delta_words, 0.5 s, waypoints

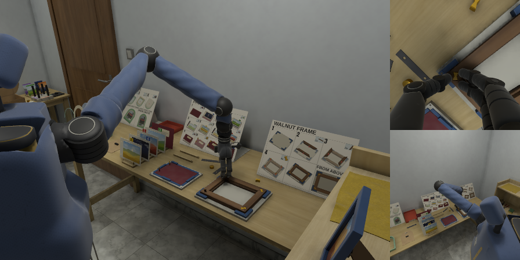R 116 819 1300, 0 100 1, 11 1 -99, 14, tips 0 -19 176, 15 18 178, -15 18 178. Base. Camera 874, -2 41 91, 100 4 0

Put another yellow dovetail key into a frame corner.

R right 4 up 2 near 22 open 6t500497500i500502500m500503500 B500500500
